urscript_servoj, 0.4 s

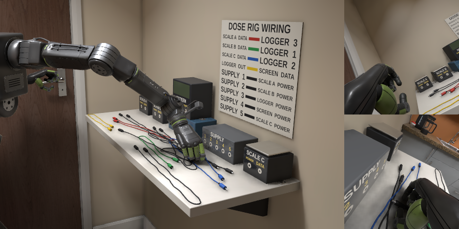R joints 76 102 -123 62 66 -53 128, 77 -847 -1, 11 -20 -97, -77 -64 5, 10, tips 18 29 106, 17 65 108, 7 43 74, -10 40 66, -22 39 60. L joints 3 5 -23 125 50 -44 -26, 408 -65 169, 40 -71 -59, -42 43 -80, 9, tips 18 -30 106, 17 -65 108, 6 -43 74, -10 -40 66, -22 -39 60. Torso joints 458. Base. Camera -1178 -1131 504, 93 28 -25, 29 -96 1
servoj([1.3233, 1.7749, -2.1445, 1.0877, 1.1438, -0.9174, 2.2399]) # right
rq_move(228) # right
set_thumb([0.018, 0.029, 0.106]) # right
set_index([0.017, 0.065, 0.108]) # right
set_middle([0.007, 0.043, 0.074]) # right
set_ring([-0.010, 0.040, 0.066]) # right
set_little([-0.022, 0.039, 0.060]) # right
servoj([0.0590, 0.0925, -0.4013, 2.1871, 0.8787, -0.7618, -0.4527]) # left
rq_move(231) # left
set_thumb([0.018, -0.030, 0.106]) # left
set_index([0.017, -0.065, 0.108]) # left
set_middle([0.006, -0.043, 0.074]) # left
set_ring([-0.010, -0.040, 0.066]) # left
set_little([-0.022, -0.039, 0.060]) # left
set_torso([0.458])
set_base([0.000, 0.000, 0.0000])

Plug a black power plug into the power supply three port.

servoj([1.3187, 1.7559, -2.1700, 1.0701, 1.1625, -0.9044, 2.2493]) # right
set_index([0.017, 0.066, 0.108]) # right
set_middle([0.007, 0.043, 0.073]) # right
set_little([-0.021, 0.039, 0.059]) # right
servoj([0.0593, 0.0911, -0.4024, 2.1865, 0.8763, -0.7622, -0.4524]) # left
set_index([0.017, -0.065, 0.107]) # left
set_little([-0.021, -0.039, 0.059]) # left
set_base([0.000, 0.000, -0.0003])
